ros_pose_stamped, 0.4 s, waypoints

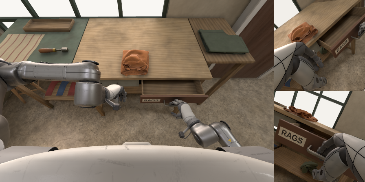R 393 -216 720, 41 29 -87, 90 5 44, 34, tips 15 26 134, 26 79 136, 7 74 136, -11 73 132. L 369 80 857, -13 -11 -99, -94 32 9, 26, tips 15 -29 134, 25 -72 135, 6 -72 135, -11 -72 131. Base. Head 0 59. Camera 123 -1 1387, 51 0 -86, 0 -100 0
right_pose: {position: {x: 0.3927, y: -0.2165, z: 0.7198}, orientation: {x: 0.642, y: 0.722, z: 0.253, w: 0.057}}
right_gripper: {position: 0.0340}
right_thumb: {thumb_x: 0.0146, thumb_y: 0.0264, thumb_z: 0.1339}
right_index: {index_x: 0.0256, index_y: 0.0790, index_z: 0.1364}
right_middle: {middle_x: 0.0071, middle_y: 0.0742, middle_z: 0.1362}
right_ring: {ring_x: -0.0111, ring_y: 0.0734, ring_z: 0.1320}
left_pose: {position: {x: 0.3691, y: 0.0798, z: 0.8572}, orientation: {x: 0.583, y: -0.808, z: 0.003, w: 0.086}}
left_gripper: {position: 0.0262}
left_thumb: {thumb_x: 0.0151, thumb_y: -0.0293, thumb_z: 0.1342}
left_index: {index_x: 0.0246, index_y: -0.0717, index_z: 0.1351}
left_middle: {middle_x: 0.0064, middle_y: -0.0717, middle_z: 0.1347}
left_ring: {ring_x: -0.0113, ring_y: -0.0723, ring_z: 0.1311}
base: {forward: 0.0000, left: 0.0000, turn_left: 0.000}
head: {pan: 0.001, tilt: 1.028}

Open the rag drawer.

right_pose: {position: {x: 0.3522, y: -0.2151, z: 0.7194}, orientation: {x: 0.638, y: 0.727, z: 0.249, w: 0.053}}
right_gripper: {position: 0.0188}
right_thumb: {thumb_x: 0.0145, thumb_y: 0.0265, thumb_z: 0.1339}
right_index: {index_x: 0.0247, index_y: 0.0650, index_z: 0.1337}
right_middle: {middle_x: 0.0071, middle_y: 0.0726, middle_z: 0.1363}
right_ring: {ring_x: -0.0101, ring_y: 0.0733, ring_z: 0.1320}
left_pose: {position: {x: 0.3687, y: 0.0799, z: 0.8574}, orientation: {x: 0.583, y: -0.808, z: 0.004, w: 0.085}}
left_gripper: {position: 0.0263}
left_thumb: {thumb_x: 0.0152, thumb_y: -0.0293, thumb_z: 0.1342}
left_middle: {middle_x: 0.0064, middle_y: -0.0725, middle_z: 0.1350}
left_ring: {ring_x: -0.0113, ring_y: -0.0726, ring_z: 0.1310}
base: {forward: -0.0001, left: 0.0000, turn_left: 0.000}
